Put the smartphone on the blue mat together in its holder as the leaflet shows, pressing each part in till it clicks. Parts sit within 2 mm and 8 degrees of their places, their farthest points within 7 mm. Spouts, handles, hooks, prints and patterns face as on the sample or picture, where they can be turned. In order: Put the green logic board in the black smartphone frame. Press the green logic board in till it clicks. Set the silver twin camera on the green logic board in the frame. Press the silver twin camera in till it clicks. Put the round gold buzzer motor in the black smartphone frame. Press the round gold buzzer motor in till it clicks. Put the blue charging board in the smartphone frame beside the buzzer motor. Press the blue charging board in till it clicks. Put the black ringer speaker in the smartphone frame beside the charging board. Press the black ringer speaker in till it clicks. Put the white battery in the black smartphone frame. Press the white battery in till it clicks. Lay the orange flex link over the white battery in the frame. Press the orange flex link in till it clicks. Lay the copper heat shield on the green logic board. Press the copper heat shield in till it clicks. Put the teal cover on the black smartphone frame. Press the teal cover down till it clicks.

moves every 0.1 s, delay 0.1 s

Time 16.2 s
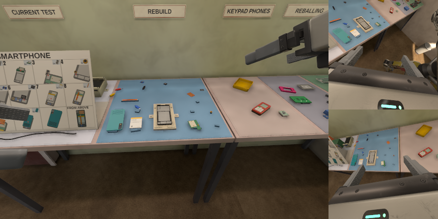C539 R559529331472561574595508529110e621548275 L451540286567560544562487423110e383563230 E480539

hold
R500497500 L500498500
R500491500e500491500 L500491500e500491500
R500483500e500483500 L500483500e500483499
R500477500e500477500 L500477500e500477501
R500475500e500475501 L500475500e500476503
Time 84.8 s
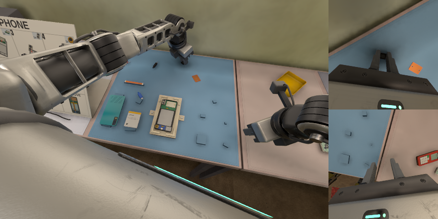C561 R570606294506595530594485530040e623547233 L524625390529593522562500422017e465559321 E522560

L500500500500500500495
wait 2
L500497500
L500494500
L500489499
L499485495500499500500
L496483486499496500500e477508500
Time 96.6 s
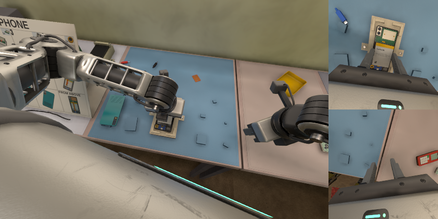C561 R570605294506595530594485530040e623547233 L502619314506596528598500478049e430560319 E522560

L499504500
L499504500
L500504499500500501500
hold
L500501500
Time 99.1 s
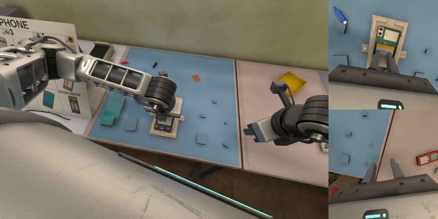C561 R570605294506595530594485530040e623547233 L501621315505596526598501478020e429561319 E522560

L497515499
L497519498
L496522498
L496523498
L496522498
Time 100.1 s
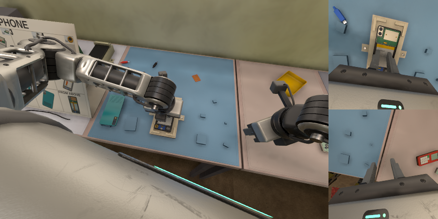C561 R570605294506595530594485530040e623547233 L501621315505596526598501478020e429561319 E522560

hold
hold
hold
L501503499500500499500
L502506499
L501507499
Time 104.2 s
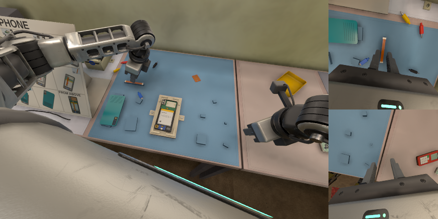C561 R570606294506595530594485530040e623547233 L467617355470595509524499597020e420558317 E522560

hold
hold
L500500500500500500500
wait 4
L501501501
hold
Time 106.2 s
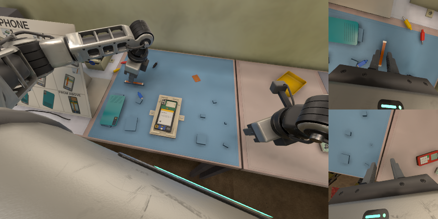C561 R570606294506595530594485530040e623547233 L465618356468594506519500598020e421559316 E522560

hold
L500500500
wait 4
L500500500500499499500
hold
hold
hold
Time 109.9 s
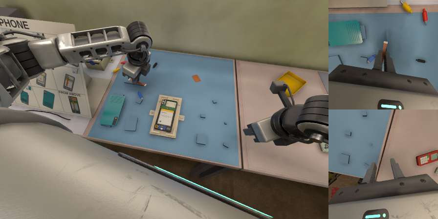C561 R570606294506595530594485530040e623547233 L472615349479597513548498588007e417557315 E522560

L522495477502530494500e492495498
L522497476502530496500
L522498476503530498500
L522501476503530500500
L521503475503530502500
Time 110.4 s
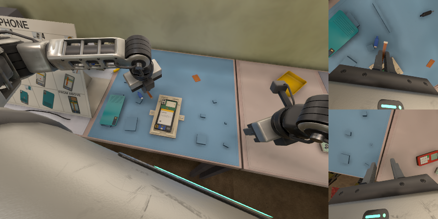C561 R570605294506595530594485530040e623547233 L484613336498597524588490547007e413556314 E522560

L521504475503530503500
L521505474504529504500
L520506475504527505500
L520507476504525505500
L518507479503519503500e518506505
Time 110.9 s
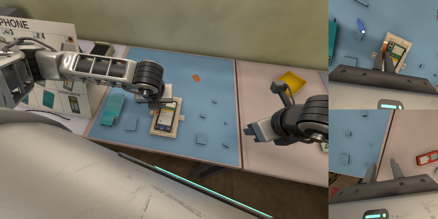C561 R570605294506595530594485530040e623547233 L495616322505595530600497494007e420560315 E522560

L514508482502513502500
L509507488501507501500
L505506492
L503503497
L501501499
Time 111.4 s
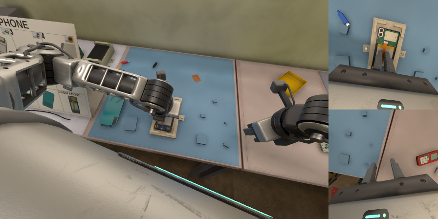C561 R570605294506595530594485530040e623547233 L501619315507595531597500477007e427563317 E522560

hold
hold
L500501499
L500503499500499500500
L500504499
L499503500
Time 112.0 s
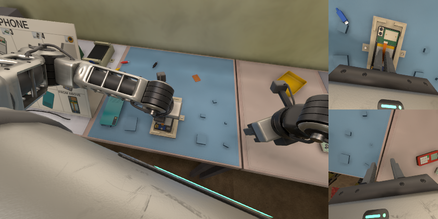C561 R570605294506595530594485530040e623547233 L501620314507595531598500478007e428564316 E522560

L500502500
hold
L500500500
hold
L500500500501500500506
L500500500
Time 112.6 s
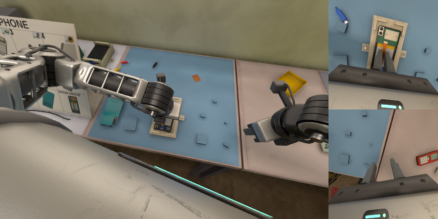C561 R570605294506595530594485530040e623547233 L501621315507595531598500478007e428564316 E522560

hold
hold
hold
L500499500
L500498500
L500498500
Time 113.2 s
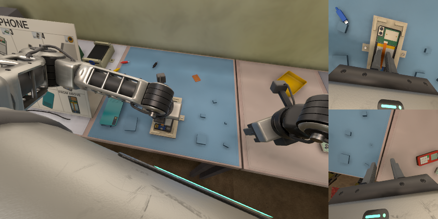C561 R570605294506595530594485530040e623547233 L501621314507594532598500478013e428564316 E522560

L500498500
hold
hold
hold
L500501502500500501487
L500502502
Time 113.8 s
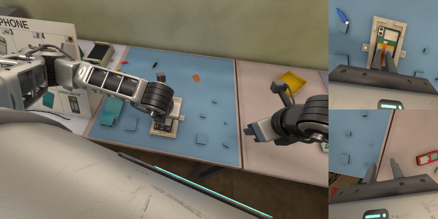C561 R570605294506595530594485530040e623547233 L501620314507594532598500478013e428564316 E522560

L500503501
L500506500
L499509500
L498513499
L497518499499500500500
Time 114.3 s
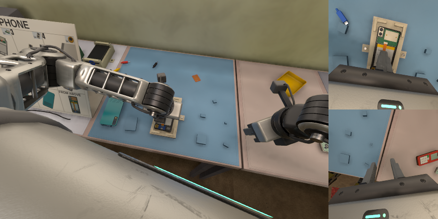C560 R570605294506595530594485530040e623547234 L501621315507594533598500478000e428565317 E522560

L497521499
L497522499
L497521499
L498515499
L499508500
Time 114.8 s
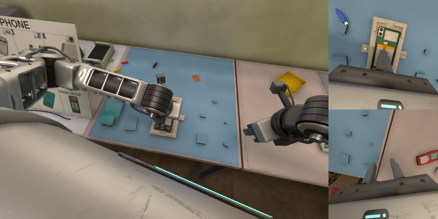C560 R570606294506595530594485530040e623547234 L501621316508594534598499478000e427565316 E522560

L499500500
L500493501
L500492501
hold
L500499500
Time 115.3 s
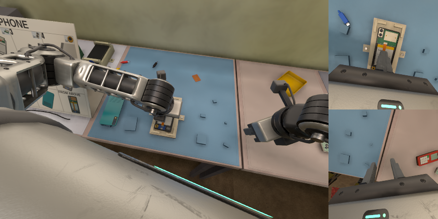C561 R570605294506595530594485530040e623547233 L501619315507595532598500478000e428564316 E522560

hold
L501499500500500500540
L502498501500501500540
L503496504500502500540
L509493512499507500513
L516491521499513500500
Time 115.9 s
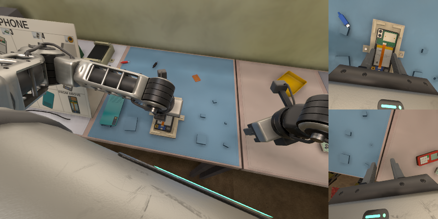C561 R570605294506595530594485530040e623547233 L502618316507595532597500477047e428563317 E522560

L523491531500519500500e509482512
L529492538500524500500
L532494542500526500500
L534496544500527500500
L534500544501528499500
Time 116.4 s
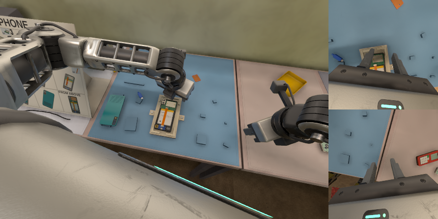C561 R570605294506595530594485530040e623547233 L515613333517595526582500443050e433555323 E522560

L534504543501528498500
L533507542501526498500
L531509539502523498500
L525511532502518498500
L518511524501512499500
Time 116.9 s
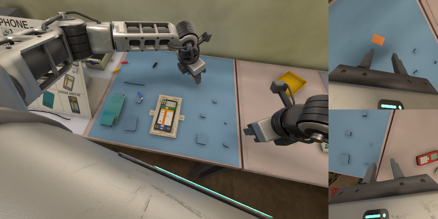C561 R570605294506595530594485530040e623547233 L533616357530594515546500411050e448552326 E522560

L511509515501506499500
L506507508
L502505503
hold
hold
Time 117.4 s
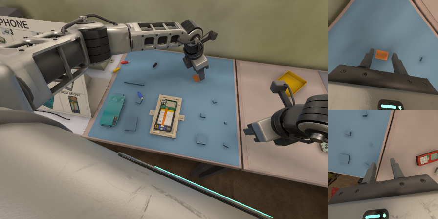C561 R570605294506595530594485530040e623547233 L538620365533593513536500407050e457554325 E522560

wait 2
L500500500
L500502500
L500505501
L499509501499500501500
L499511501
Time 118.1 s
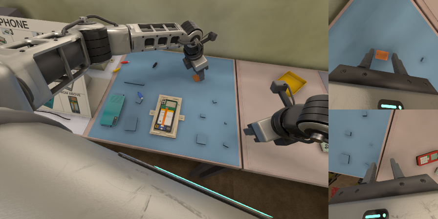C561 R570605294506595530594485530040e623547233 L538621365533593513536501407050e457554325 E522560

L500510500
L500507500
hold
L500501500
L500501500
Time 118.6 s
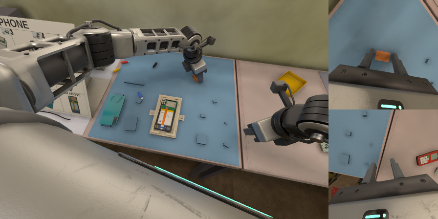C561 R570605294506595530594485530040e623547233 L538625365532594513536500407050e459556324 E522560

hold
hold
L500501500500500500485
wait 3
L500501500500500500495
hold
hold
L500498500
L500494500
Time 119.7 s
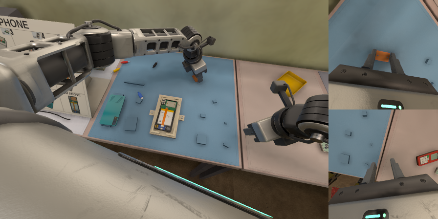C561 R570605294506595530594485530040e623547233 L538625365532594513536500407038e459556324 E522560

L499488499500499500500
L497483497500497500500
L491482491499491501500
L484483482499485502500
L477487473499477502500
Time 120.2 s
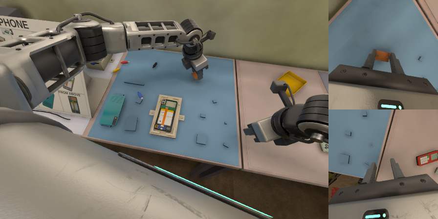C561 R570605294506595530594485530040e623547233 L535617362530594515545500411038e455553326 E522560

L472491467499471501500
L468496464499468501500
L466500462499467501500
L467505462500468500500
L469508463501470499500
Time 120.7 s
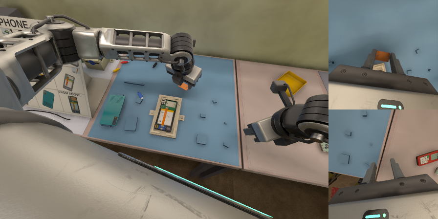C561 R570605294506595530594485530040e623547233 L519614343517595528585500447038e439554325 E522560

L473510468501476499500
L479510475501484500500e490509493
L486508484500491500500e494504496
L492506490500496500500
hold
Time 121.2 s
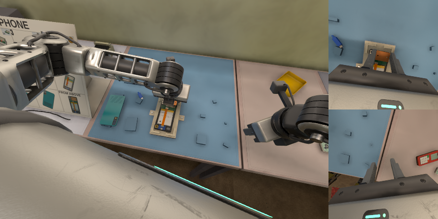C561 R570606294506595530594485530040e623547233 L508619329508594534597500478038e432559321 E522560

hold
hold
L501501500501500500500
L501503500503500499500
L500504499
L499503500
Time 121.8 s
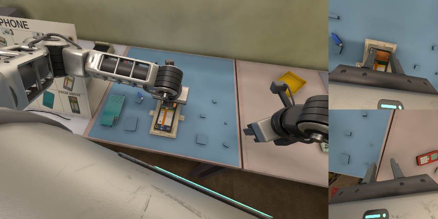C561 R570605294506595530594485530040e623547233 L507620329508593536598500478038e432560320 E522560

L500502500
L500501500
hold
hold
L500500500500500500510
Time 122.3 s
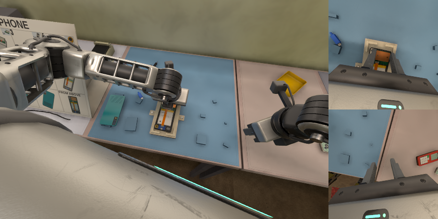C561 R570605294506595530594485530040e623547233 L507621329508593536598500478038e432561320 E522560

L500500500500500500506
hold
hold
hold
L500499500
hold
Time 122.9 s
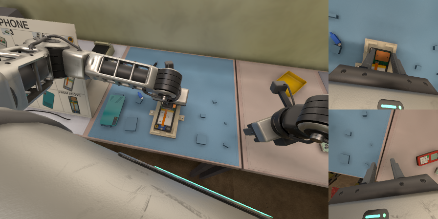C561 R570605294506595530594485530040e623547233 L507621329508593536598500478044e432561320 E522560

L500499500
L500499500
hold
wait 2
L500500501500500500460
L500501501500500500460
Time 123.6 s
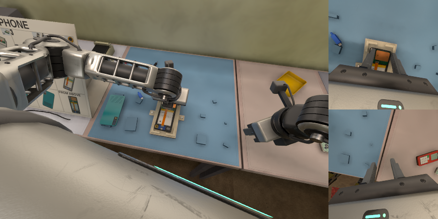C561 R570605294506595530594485530040e623547233 L507620329508593536598500478044e432561320 E522560

L500501501500500500460
L500502500500500500489
L500504500
L500506500
L499510499
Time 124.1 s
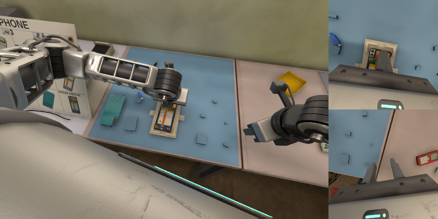C561 R570605294506595530594485530040e623547233 L507621329508593536598500478000e432561320 E522560

L498514498
L497519498
L496523497
hold
hold
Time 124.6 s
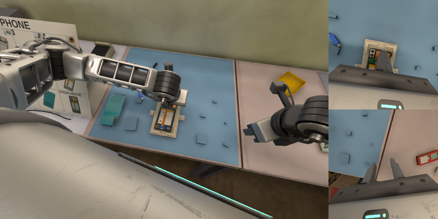C560 R570606294506595530594485530040e623548234 L508621330510592539598499478000e432562320 E522560

L498516498
L499509499
L499500500
L500493500
L500492500
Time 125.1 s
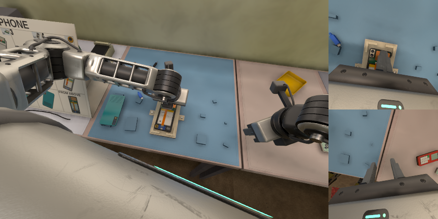C561 R570606294506595530594485530040e623547233 L507621329509592537598500478000e432561320 E522560

hold
L500499500
hold
L500500500500500500540
L498498500500500500540
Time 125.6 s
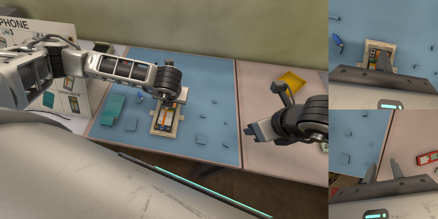C561 R570605294506595530594485530040e623547233 L507619329508593536598500478000e432561320 E522560

L494495499499500500540
L484492497498500500540
L472491495496499500535
L458491493493498500500
L447492490490497500500e448475484
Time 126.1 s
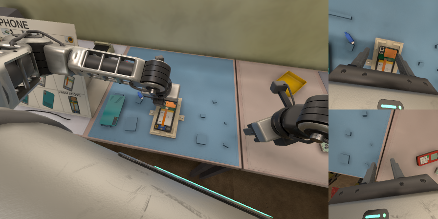C561 R570605294506595530594485530040e623547233 L498615327508594532598499479075e424558319 E522560

L441496488488497501500
L439501488487497502500
L439505488487497504500
L441508488487498505500
L450509490489498504500
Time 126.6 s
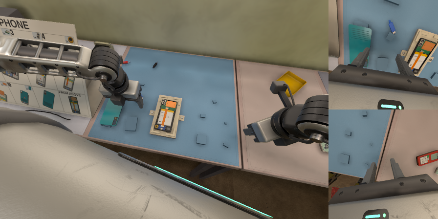C561 R570606294506595530594485530040e623547233 L466615320504599510599498485075e397544305 E522560

L461509493492498503500
L475507496
L486506498
L494503499
hold
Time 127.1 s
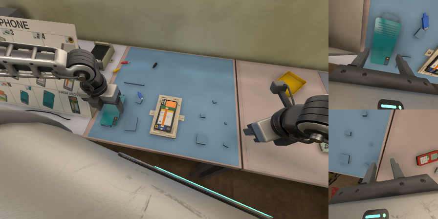C561 R570606294506595530594485530040e623547233 L450619317500600501599500487075e387536295 E522560

hold
L500504500499500501500
L499507500
L499509500499499500500
L499510500
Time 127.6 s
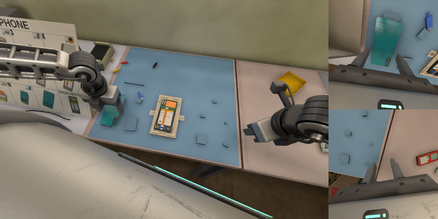C561 R570606294506595530594485530040e623547233 L450621317500600500599500487075e388537295 E522560

L500508500
L500505500
hold
hold
hold
L500500500500500500484
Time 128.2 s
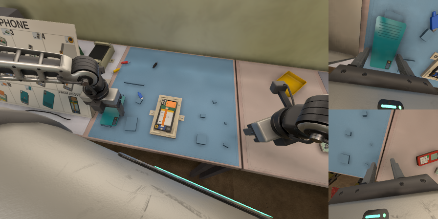C561 R570606294506595530594485530040e623547233 L450624317500600499599500488075e388538296 E522560

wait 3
L500500500500500500495
hold
hold
L500497500
L500494500500501500500
L501489500500503500500
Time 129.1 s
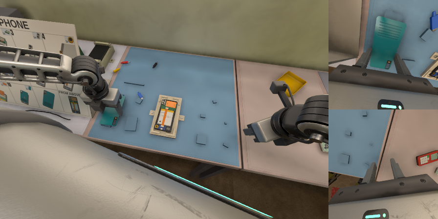C561 R570606294506595530594485530040e623547233 L450623317500600499599500488063e388538296 E522560

L502486501500505500500
L505487501501511500500
L509489501501518500500
L512492501501525500500
L514496501502530500500
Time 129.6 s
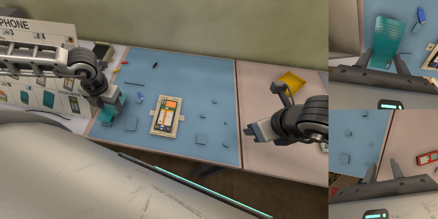C561 R570606294506595530594485530040e623547233 L452617317500600500596500471063e388536296 E522560

L514498501502532500500
L515498501502532500500
L515498502502532500500e509503511
L514498502502532501500
L515497502502532501500
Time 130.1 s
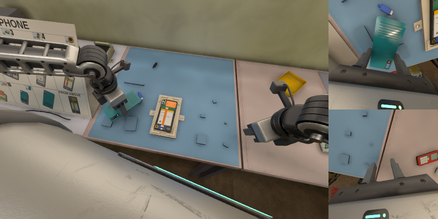C561 R570606294506595530594485530040e623547233 L460615318501600504563502422063e392539301 E522560

L515498501502532501500
L515498501502533501500
L515498501502533501500
L515498501502532501500
L514499501501532502500
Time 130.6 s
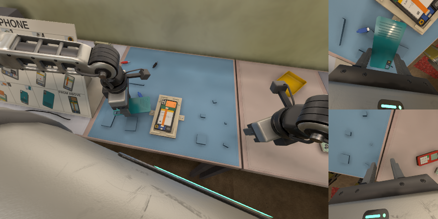C561 R570605294506595530594485530040e623547233 L468614319502600507506507400063e397542306 E522560

L514500501500532503500
L514501501500532502500e514500512
L515502500500533502500
L515502500499533502500
L514502501499532502500
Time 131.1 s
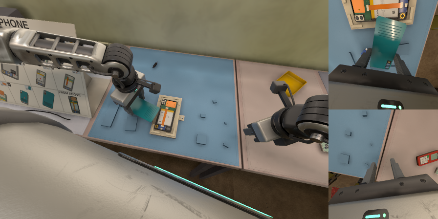C561 R570605294506595530594485530040e623547233 L476614320502600507447506415063e405543313 E522560

L514502501499532502500
L514502500499532502500
L515502500499532501500
L515502500499533501500
L514502501499533501500
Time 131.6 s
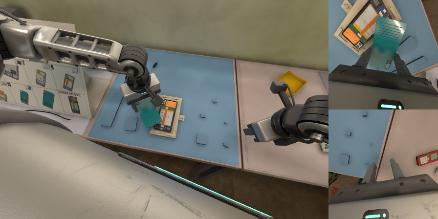C561 R570605294506595530594485530040e623547233 L484615320501600503408502461063e413545318 E522560

L515503501499531501500
L516504501499528501500
L516505500499522500500
L515505501499515500500
L512505501500508500500
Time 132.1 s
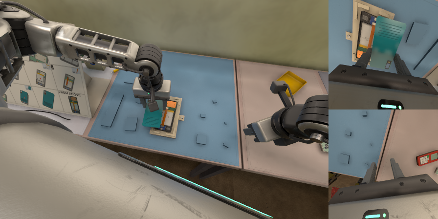C561 R570605294506595530594485530040e623547233 L492617320501600501401501514063e422546322 E522560

L509504500500503500500
L504502500500501500500
L501501500
hold
hold
